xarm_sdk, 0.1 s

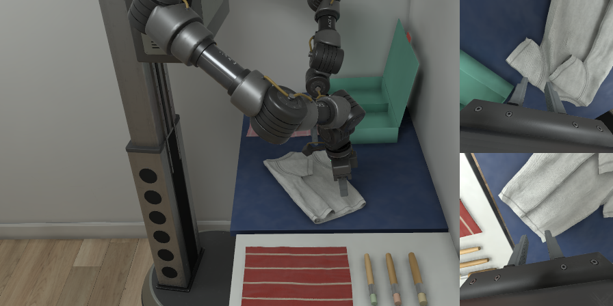R 505 -179 86, 11 7 -99, -17 98 5, 34. L 423 56 88, 6 3 -100, -82 -56 -6, 35. Base. Camera 555 -1422 1093, -23 78 -57, 97 22 -9
right.set_servo_cartesian([504.8, -179.0, 86.5, 177.3, 6.7, -170.6])
right.set_gripper_position(263)
left.set_servo_cartesian([423.2, 56.4, 87.9, -176.4, -0.3, -55.6])
left.set_gripper_position(267)
base.move(0.0, 0.0, 0.0)

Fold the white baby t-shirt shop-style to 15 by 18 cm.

right.set_servo_cartesian([510.0, -175.0, 84.3, 177.4, 6.0, -179.6])
left.set_servo_cartesian([434.3, 59.9, 85.7, -176.8, -0.5, -55.6])
